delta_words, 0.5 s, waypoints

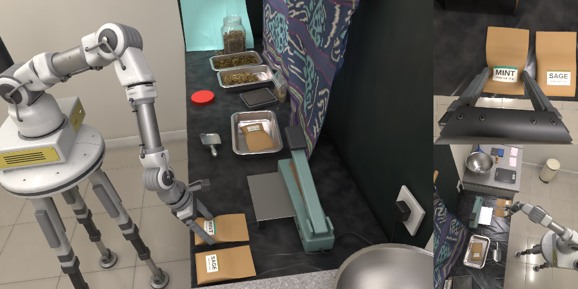R -97 779 578, 42 91 3, 6 0 -100, 74. Camera 798, -6 63 78, 100 10 0

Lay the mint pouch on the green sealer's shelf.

R right 0 close 24
